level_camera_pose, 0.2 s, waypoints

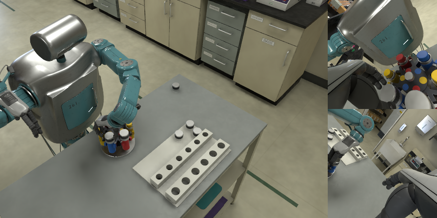R -464 695 625, 0 100 0, 82 0 -57, 96, tips 15 -12 123, 21 106 124, 4 106 125. L -225 871 729, -1 100 0, 91 2 -41, 41, tips 15 -18 124, 21 -74 125, 4 -75 126. Base. Camera 1016, 0 70 71, 100 -1 0
R384674406500600500582500443096t500500500i500500500m500500500 L444718432499600500591502459041t500500500i500500500m500500500 B500500500

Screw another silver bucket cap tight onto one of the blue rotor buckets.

R384674407500600500583500444096 L444716432499600499594501535041
